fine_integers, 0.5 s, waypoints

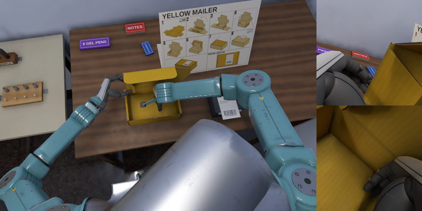R 448 -26 805, -30 2 -96, 95 -4 -30, 40, tips 15 19 124, 21 74 125, 4 74 125. L 511 96 906, 13 -89 -43, -99 -14 0, 31, tips 15 -23 125, 21 -69 126, 5 -69 125. Base. Camera 113 44 1736, 33 -7 -94, -17 -99 1
44840,-2582,80513,-20975,-20091,2956,4037,1471,1907,12423,2109,7448,12538,364,7439,12523,51100,9592,90569,16600,-14391,10446,3129,1510,-2268,12456,2116,-6901,12560,455,-6895,12485,0,0,0

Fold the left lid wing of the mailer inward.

44409,-2878,79322,-20845,-19970,3380,4747,1492,1996,12448,2124,8788,12644,329,7595,12526,51753,6525,90419,15740,-15120,9842,3178,1659,-2210,12444,2119,-6896,12562,459,-6855,12498,-1,8,1
